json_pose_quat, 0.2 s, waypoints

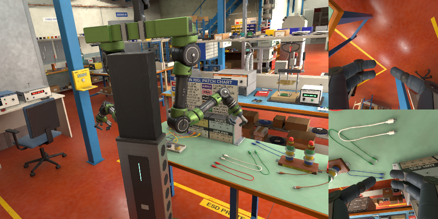R 301 -478 223, 25 -12 -96, 43 91 0, 27, tips 0 -23 129, 12 21 130, -12 22 130. L 302 559 113, 25 11 -96, -42 91 0, 27, tips 0 22 130, 12 -22 131, -12 -21 131. Base. Camera -1106 -548 838, 88 35 -33, 34 -94 -9
{"right": {"position": [0.301, -0.478, 0.223], "rotation": [0.136, 0.215, 0.966, -0.031], "gripper": 0.027, "thumb": [0.000, -0.023, 0.129], "index": [0.012, 0.021, 0.130], "middle": [-0.012, 0.022, 0.130]}, "left": {"position": [0.302, 0.559, 0.113], "rotation": [0.136, -0.213, 0.967, 0.029], "gripper": 0.027, "thumb": [0.000, 0.022, 0.130], "index": [0.012, -0.022, 0.131], "middle": [-0.012, -0.021, 0.131]}, "base": [0.000, 0.000, 0.000]}

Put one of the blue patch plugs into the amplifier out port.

{"right": {"position": [0.301, -0.477, 0.223], "rotation": [0.134, 0.212, 0.968, -0.026], "gripper": 0.028, "middle": [-0.012, 0.023, 0.130]}, "left": {"position": [0.302, 0.560, 0.113], "thumb": [0.000, 0.023, 0.130], "index": [0.012, -0.022, 0.130]}}
